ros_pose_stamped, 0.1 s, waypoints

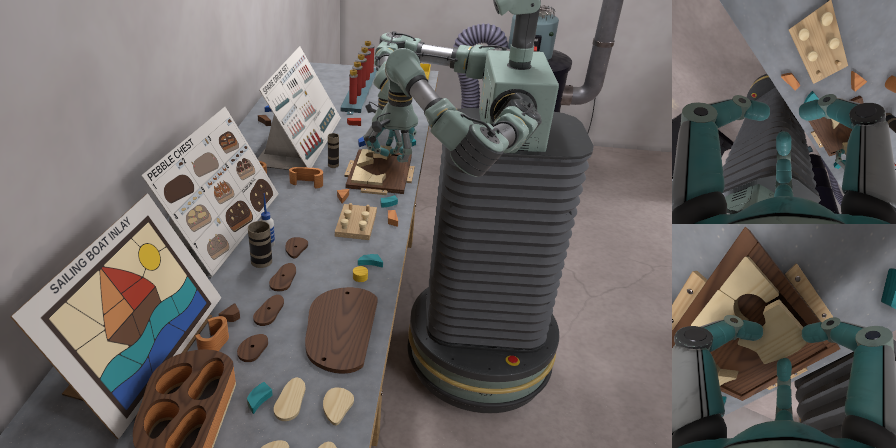R 398 -31 42, 0 0 -100, -97 -24 0, 46, tips 0 -33 134, 26 14 133, -26 15 133. L 359 362 224, 1 0 -100, 100 -8 1, 36, tips 0 26 132, 22 -13 132, -22 -13 132. Base. Camera 347 1820 981, 10 -83 -55, -99 -11 0
right_pose: {position: {x: 0.3979, y: -0.0306, z: 0.0424}, orientation: {x: -0.789, y: 0.614, z: 0.003, w: 0.000}}
right_gripper: {position: 0.0461}
right_thumb: {thumb_x: 0.0000, thumb_y: -0.0332, thumb_z: 0.1343}
right_index: {index_x: 0.0259, index_y: 0.0145, index_z: 0.1327}
right_middle: {middle_x: -0.0262, middle_y: 0.0153, middle_z: 0.1334}
left_pose: {position: {x: 0.3591, y: 0.3619, z: 0.2239}, orientation: {x: 0.736, y: 0.677, z: 0.003, w: 0.002}}
left_gripper: {position: 0.0356}
left_thumb: {thumb_x: 0.0000, thumb_y: 0.0263, thumb_z: 0.1324}
left_index: {index_x: 0.0222, index_y: -0.0125, index_z: 0.1325}
left_middle: {middle_x: -0.0221, middle_y: -0.0130, middle_z: 0.1323}
base: {forward: 0.0000, left: 0.0000, turn_left: 0.000}

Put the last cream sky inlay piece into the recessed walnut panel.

right_pose: {position: {x: 0.3970, y: -0.0309, z: 0.0382}, orientation: {x: -0.794, y: 0.608, z: 0.006, w: -0.004}}
right_gripper: {position: 0.0314}
right_thumb: {thumb_x: 0.0000, thumb_y: -0.0308, thumb_z: 0.1337}
right_index: {index_x: 0.0233, index_y: 0.0134, index_z: 0.1319}
right_middle: {middle_x: -0.0224, middle_y: 0.0127, middle_z: 0.1319}
left_pose: {position: {x: 0.3590, y: 0.3620, z: 0.2242}, orientation: {x: 0.739, y: 0.673, z: 0.004, w: 0.000}}
left_gripper: {position: 0.0352}
left_thumb: {thumb_x: 0.0000, thumb_y: 0.0262, thumb_z: 0.1323}
left_index: {index_x: 0.0226, index_y: -0.0118, index_z: 0.1323}
left_middle: {middle_x: -0.0222, middle_y: -0.0132, middle_z: 0.1323}
base: {forward: 0.0000, left: -0.0001, turn_left: 0.000}
